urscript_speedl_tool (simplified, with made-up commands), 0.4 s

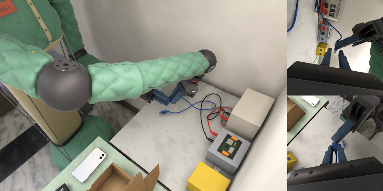R 69 668 561, -53 84 -12, -23 0 97, 16. L 37 678 564, 75 0 -66, 0 -100 0, 24. Base. Camera 810, -6 75 66, 100 9 0

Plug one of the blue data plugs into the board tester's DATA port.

right: speedl(in_tool([0.000, 0.000, 0.000, 0.00, 0.00, 0.00]), a=5)
right: rq_move(254)
left: speedl(in_tool([-0.006, 0.000, -0.043, 0.01, 0.00, 0.01]), a=5)
left: rq_move(200)
set_base([0.000, 0.000, 0.000])
